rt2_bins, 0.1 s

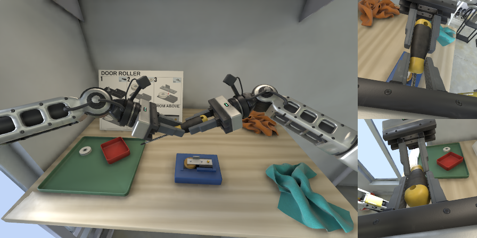R 445 -104 223, -1 95 -32, 100 2 0, 33. L 444 -65 217, 1 -88 -47, -100 -1 0, 26. Base. Head -9 34. Camera 127 -14 469, 81 -13 -57, -16 -99 0

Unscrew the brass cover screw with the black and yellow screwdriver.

0 128 128 128 128 128 128 202 128 128 128 128 128 128 217 128 128 128 128 128
